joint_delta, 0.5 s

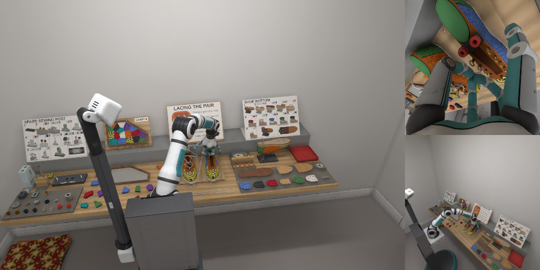R joints 29 37 84 15 57 148, 630 -260 143, 15 16 -98, -99 11 -13, 4, tips 0 -10 133, 89 -29 145, 6 8 132, -7 8 134, -92 -30 144. Torso joints 693. Base. Camera -838 -131 1203, 85 -6 -53, -10 -99 -5

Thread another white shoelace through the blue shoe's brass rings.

R443599298399611460496t500507494i500499500m496495495r505493494l500500500 B500500500
